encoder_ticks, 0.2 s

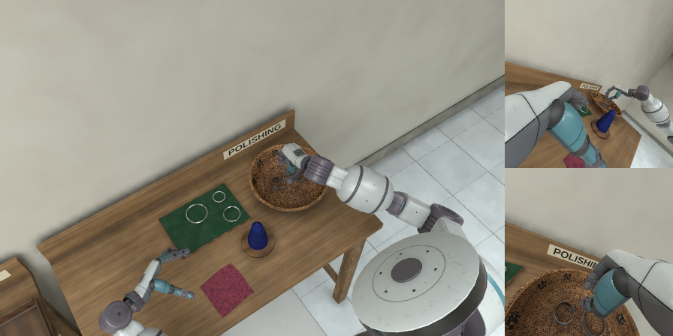R joints 44 40 -27 110 11 -72 56, 774 -297 115, 29 4 -96, 91 -33 26, 16, tips 21 40 153, 30 76 154, 6 77 154. L joints 37 24 10 94 95 -93 4, 630 242 178, -39 -82 -42, -88 47 -10, 119, tips 21 14 152, 30 -130 154, 6 -130 154. Torso joints 505. Base. Camera -5 421 1619, 46 -34 -82, -63 -78 -4
2552,2504,1746,3297,2176,1224,2684,16,21,40,153,30,76,154,6,77,154,2468,2318,2164,3114,3123,990,2099,119,21,14,152,30,-130,154,6,-130,154,505,0,0,2048

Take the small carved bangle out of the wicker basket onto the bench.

2550,2505,1747,3297,2177,1226,2685,17,21,38,153,30,77,155,6,77,155,2501,2319,2107,3037,3126,938,1993,119,21,13,152,30,-130,154,6,-130,154,505,0,0,2048
